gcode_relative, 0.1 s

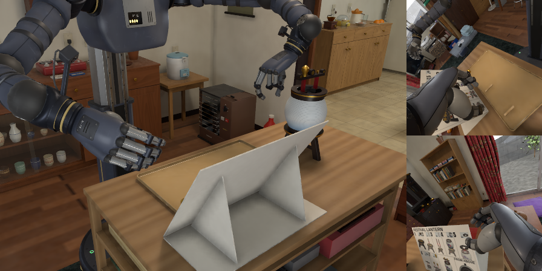R 654 -381 326, 18 86 -48, 98 -20 1, 34, tips 15 23 125, 21 71 125, 4 71 125, -12 72 122, -28 74 109. L 548 159 271, 0 1 -100, 38 93 0, 43, tips 15 -18 124, 24 -75 126, 6 -76 125, -10 -40 66, -21 -39 60. Base. Camera 1157 -756 618, -64 65 -41, 71 70 1

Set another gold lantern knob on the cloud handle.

T1 G91 G1 X0.0 Y0.0 Z0.0 A0.0 B0.0 C0.0 S34.1
T2 G91 G1 X-1.1 Y-23.9 Z-12.2 A0.0 B0.0 C3.0 S42.4
